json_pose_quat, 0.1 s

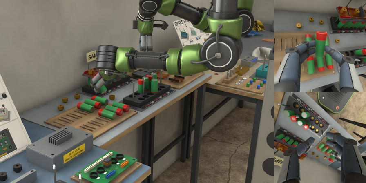R 399 -55 1049, 1 1 -100, -55 83 0, 30, tips 0 -24 145, 12 23 146, -12 23 147. L 498 95 964, 59 -36 -73, -37 -92 15, 20, tips 0 18 145, 12 -19 146, -12 -19 146. Base. Camera -150 1258 1463, 37 -85 -37, -91 -41 2
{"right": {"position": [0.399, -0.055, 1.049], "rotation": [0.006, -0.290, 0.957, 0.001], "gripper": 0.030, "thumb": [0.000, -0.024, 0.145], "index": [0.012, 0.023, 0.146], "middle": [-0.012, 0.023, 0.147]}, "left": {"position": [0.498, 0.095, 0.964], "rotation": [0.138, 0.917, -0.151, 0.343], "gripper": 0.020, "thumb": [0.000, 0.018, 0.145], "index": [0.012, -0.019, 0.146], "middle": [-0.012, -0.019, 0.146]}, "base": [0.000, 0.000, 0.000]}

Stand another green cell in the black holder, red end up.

{"right": {"position": [0.405, -0.014, 1.055], "rotation": [0.000, -0.353, 0.936, 0.003]}, "left": {"position": [0.464, 0.062, 0.976], "rotation": [0.171, 0.847, -0.163, 0.476], "gripper": 0.005, "thumb": [0.000, 0.007, 0.140], "index": [0.012, -0.010, 0.143], "middle": [-0.012, -0.010, 0.143]}}
